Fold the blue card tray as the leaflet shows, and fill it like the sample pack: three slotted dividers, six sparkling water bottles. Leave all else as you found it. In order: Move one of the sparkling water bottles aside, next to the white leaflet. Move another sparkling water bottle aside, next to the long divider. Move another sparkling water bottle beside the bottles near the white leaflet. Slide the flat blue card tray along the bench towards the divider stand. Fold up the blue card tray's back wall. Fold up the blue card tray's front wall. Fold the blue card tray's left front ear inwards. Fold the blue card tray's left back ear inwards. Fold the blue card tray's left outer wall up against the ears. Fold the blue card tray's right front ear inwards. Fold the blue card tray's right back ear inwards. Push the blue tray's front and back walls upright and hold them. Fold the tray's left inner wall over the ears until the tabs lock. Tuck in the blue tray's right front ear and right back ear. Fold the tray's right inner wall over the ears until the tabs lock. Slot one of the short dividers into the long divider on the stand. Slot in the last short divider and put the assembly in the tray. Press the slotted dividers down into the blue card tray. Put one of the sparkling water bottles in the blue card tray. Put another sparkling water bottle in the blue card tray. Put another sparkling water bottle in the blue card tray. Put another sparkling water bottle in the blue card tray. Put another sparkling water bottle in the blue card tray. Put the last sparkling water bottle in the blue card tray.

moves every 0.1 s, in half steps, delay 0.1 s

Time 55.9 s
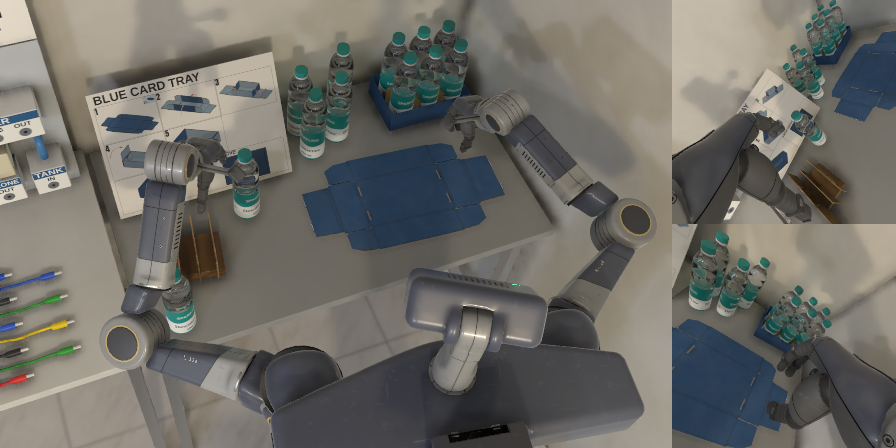C557 R589849527500600500479500598042t515518624i523575626m507576625r490540566l479539560e650814446 L461827479504600501479501402096t515512623i523394624m506394625r490460566l478461560e435827396

L539538583500482490500e540526560
L549548590499480488500e549528566
L562560595498478490500e558528569
L575574596496476491500e571536570
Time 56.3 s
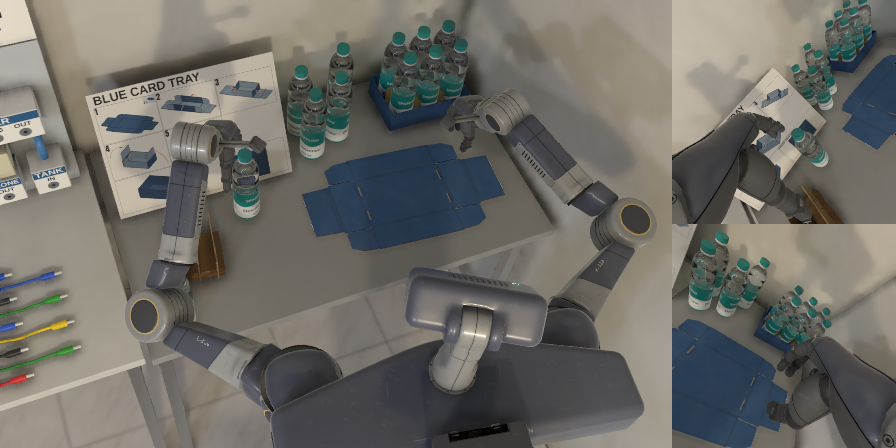C557 R589849527500600500479500598042t515518624i523575626m507576625r490540566l479539560e650814446 L471837499513599501494501400096t515512623i523394624m506394625r490460566l478461560e443832410

L587584593497478495500e580534568
L598594583496480498500e586536559
L606600570497480502500e591536553
L611606556497484507500e594536544
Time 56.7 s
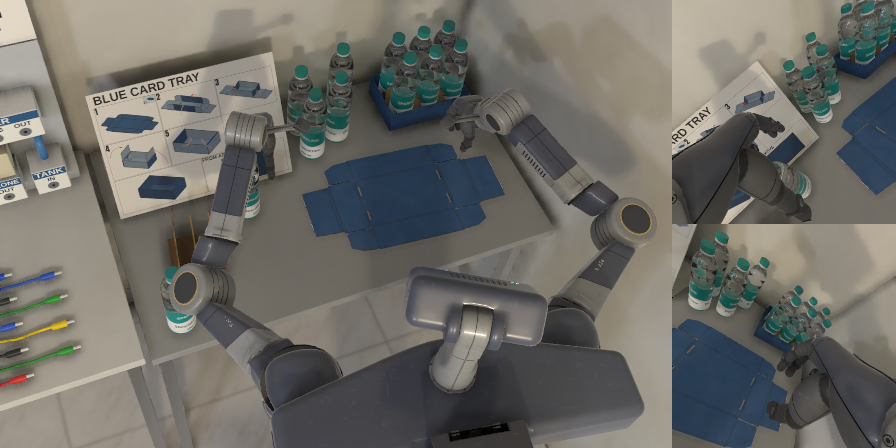C557 R589849527500600500479500598042t515518624i523575626m507576625r490540566l479539560e650814446 L491857519517599498510497401096t515512623i523394624m506394625r490460566l478461560e460839425

L612606544499488508500e595534534
L608602529500490510500e591530524
L601594515501494512500e585528516
L591584504504498512500e576526510
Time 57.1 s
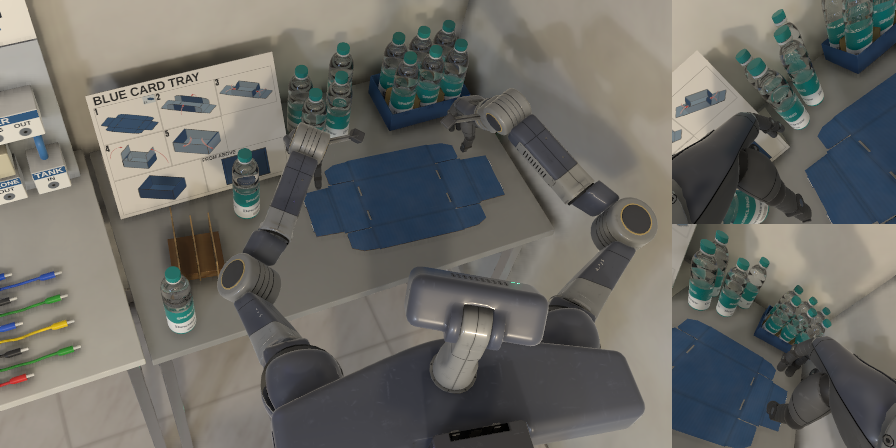C557 R590849527500600500479500598042t515518624i523575626m507576625r490540566l479539560e650814446 L515880528510599497519495402096t515512623i523394624m506394625r490460566l478461560e480846433

L579572498504500512500e566522503
L564558494504500509500e554516501
L547544491503500508500e540512498
L530526491e529508499
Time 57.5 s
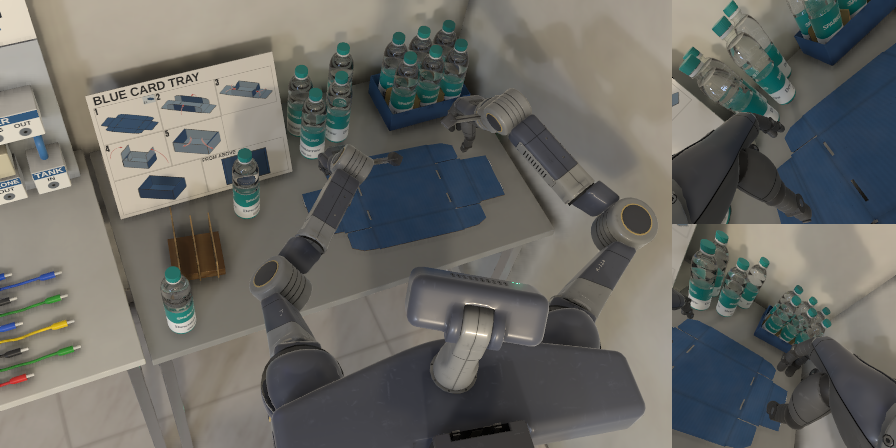C557 R590849527500600500479500598042t515518624i523575626m507576625r490540566l479539560e650814446 L531895529502600499519499402096t515512623i523394624m506394625r490460566l478461560e495851434

L514512495501502502500
L503502498
hold
L498498497
hold
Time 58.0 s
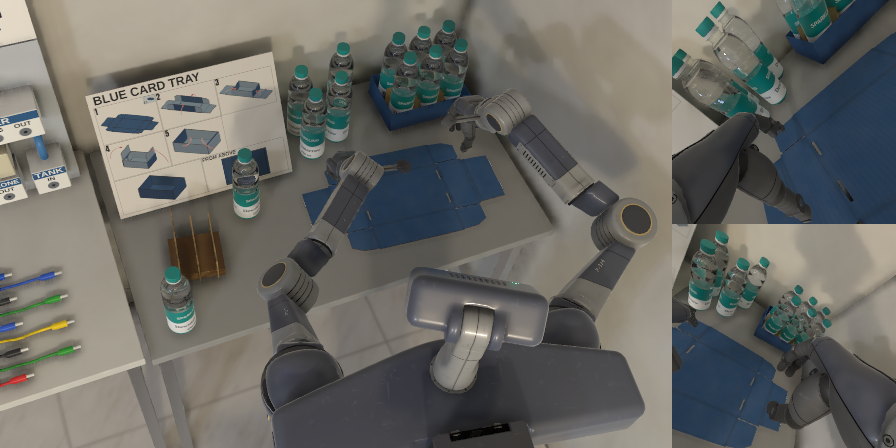C557 R590849527500600500479500598042t515518624i523575626m507576625r490540566l479539560e650814446 L534898528500600500518500402096t515512623i523394624m506394625r490460566l478461560e498852434

hold
hold
L496498498
L495498496
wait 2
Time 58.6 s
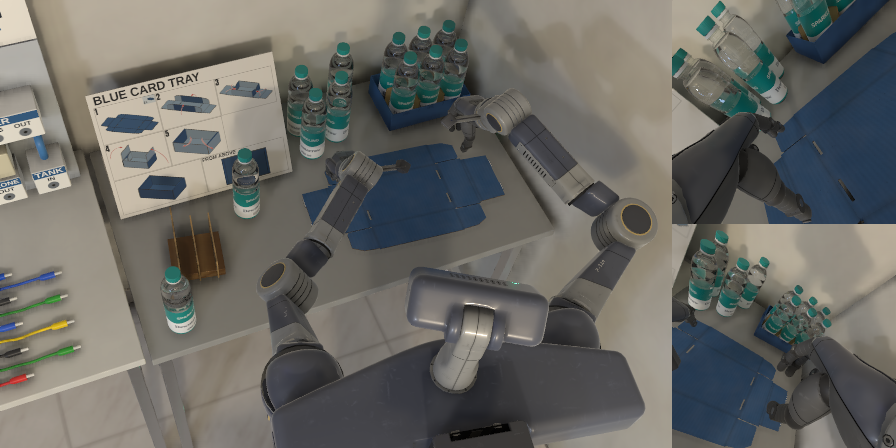C557 R590849527500600500479500598042t515518624i523575626m507576625r490540566l479539560e650814446 L533898528500600500518500402096t515512623i523394624m506394625r490460566l478461560e498852434

hold
R501510502t500493500i500506500m500506500 Lt500494501i500510501m500507500
R506526508500498500500t500492500i500508500m500508500 Lt500488501i500515501m500512500
R509544516500496500500 Lt500487501i501513500m500512500
R513558522500494500500 Lt500487500i501511500m500512500
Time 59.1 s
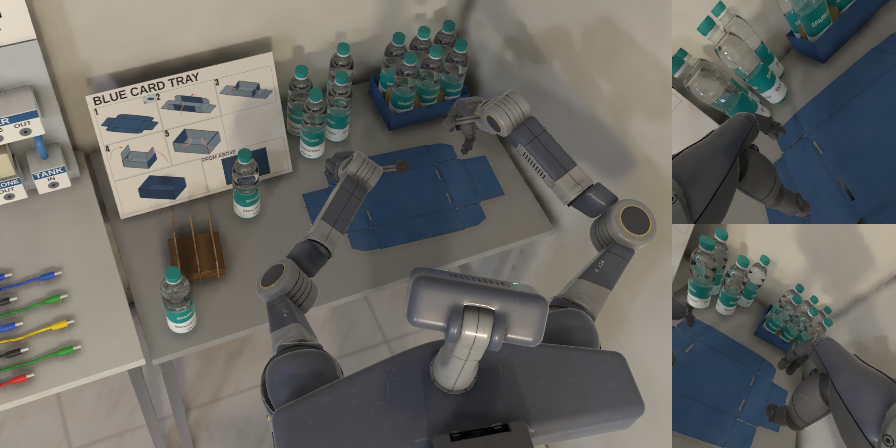C557 R590852528500600500478500598052t515513625i524580626m507580625r490540566l479539560e650816446 L533898528500600500518500402088t515506624i523404626m506401625r490460566l478461560e498853434

R517570527500494500500e492536506 Lt500488500i500505500m500512500
R519578531502494499500 Lt500494500i500506500m500505500
R519582531502492499500 Lt500496500m500505500
R517582532500492500500 Lt500491500i500505500m500504500r500499499l501500499
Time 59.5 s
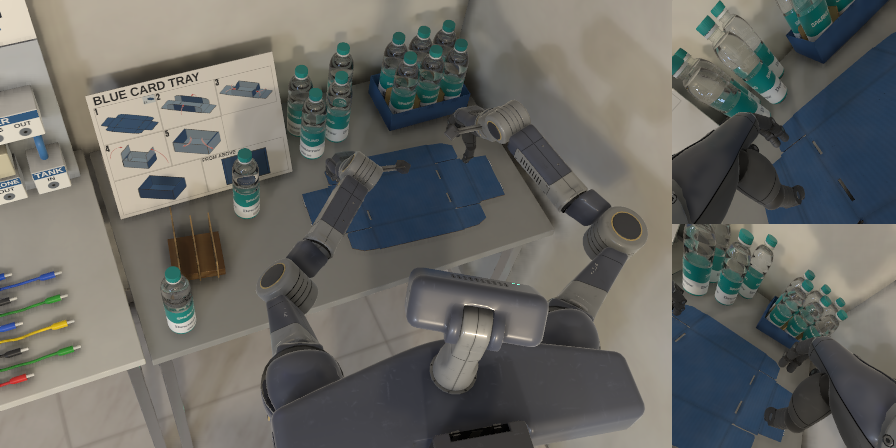C557 R594868535500600499474501596057t515511624i524583626m507583625r490540566l479539560e649824447 L534898528500600500518500402062t515491624i524415625m506414625r490460566l478461560e498853434

R517580532501492502500 Lt500498500i500501500m500502500l501500500
R519578531503492500500e473538510
R517572527502494499500e468530510
R515564524502496499500e465528513 Li500499500
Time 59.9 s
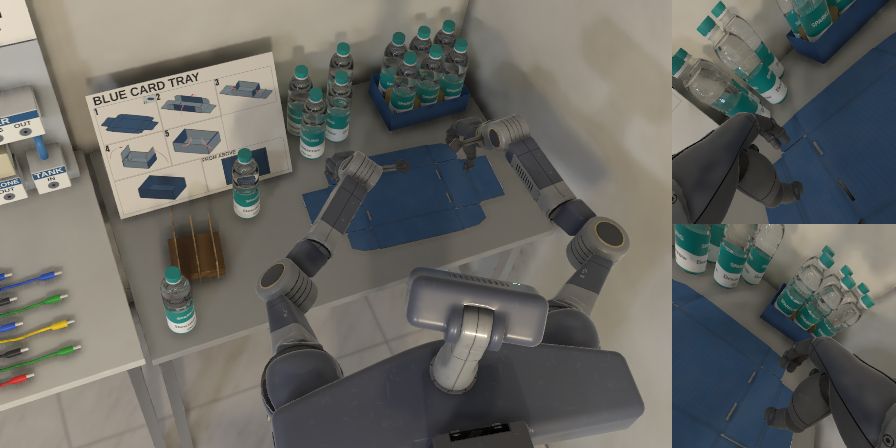C557 R598886542500600499467500595058t515511624i524583626m507583625r490540566l479539560e644835448 L533898528500600500518500402055t515488624i524418625m506417625r490459566l479461560e498853434

R510548517502496499500
R507530510
R502512503
hold
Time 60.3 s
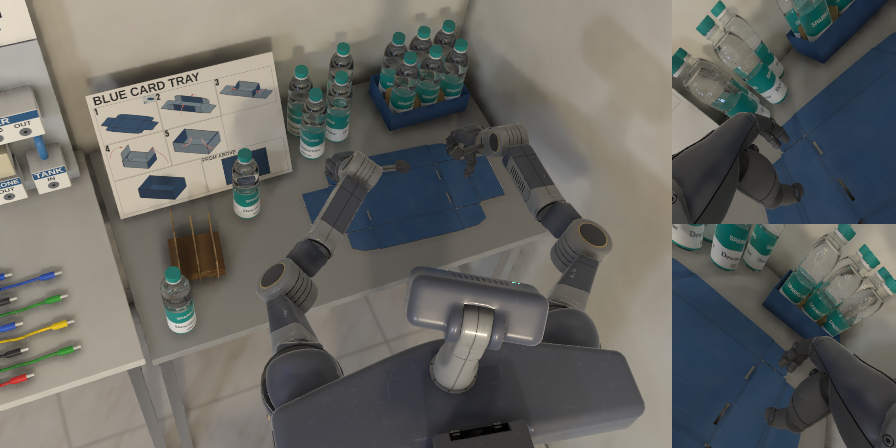C557 R601898547500600500465501594058t515511624i524583626m507583625r490540566l479539560e638839450 L533898528500600500518500402057t515489624i524417625m506417625r490459566l479461560e498853434

hold
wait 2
R498496497
R497496495
R497496495
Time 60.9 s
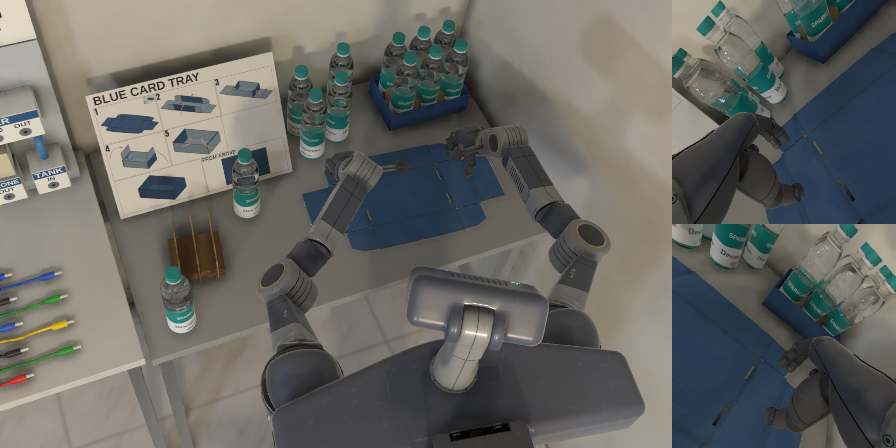C557 R601898547500600500465500594058t515511624i524583626m507583625r490540566l479539560e638840450 L533898528500600500518500402057t515489624i524417625m506417625r490459566l479461560e498853434

hold
hold
R499512496 L499512496
R501528494 L501528494
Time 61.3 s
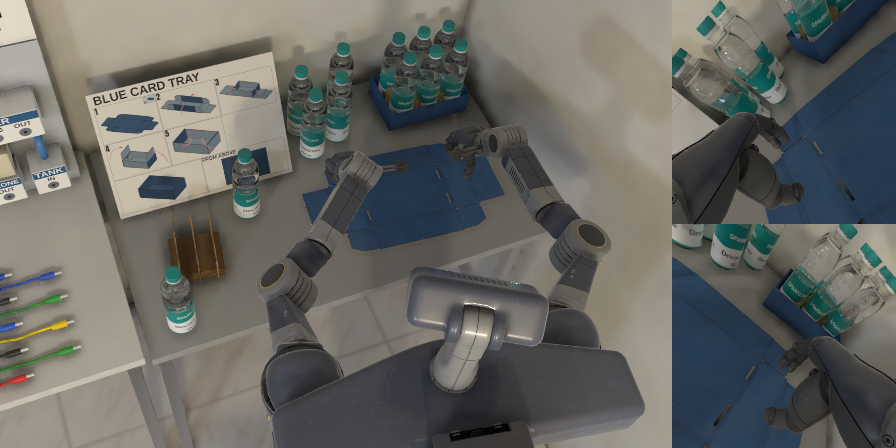C557 R601898547500600500465500594058t515511624i524583626m507583625r490540566l479539560e638840450 L534898528500600500518500402057t515489624i524417625m506417625r490459566l479461560e498853434

R500540493 L501542494
R500544493 L500546493
R501536494 L500538493
R497524492 L497524495
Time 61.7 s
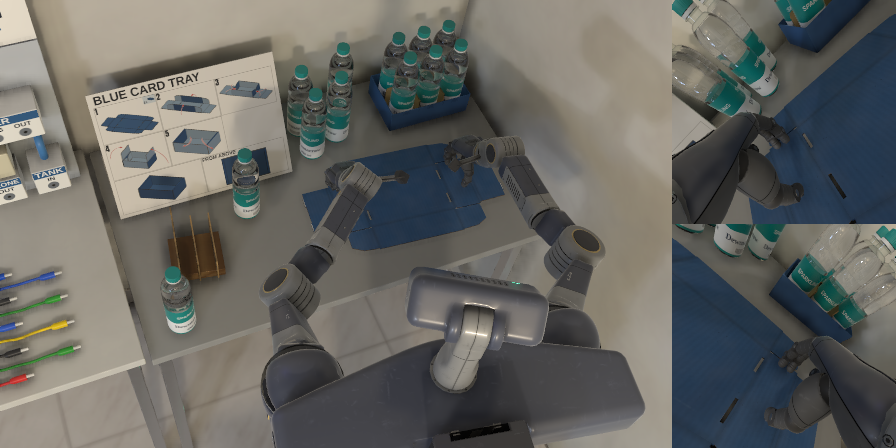C557 R602908546500600500465500594058t515511624i524583626m507583625r490540566l479539560e637844449 L534908527500600500518500402057t515489624i524417625m506417625r490459566l479461560e499855432

R485510486501498502500 L487512485
R474506474 L475506468500498500500
R462506461e519502492 L463506458t499502500
R455504453499498498500t503499500 L454506452500498500500m501501500
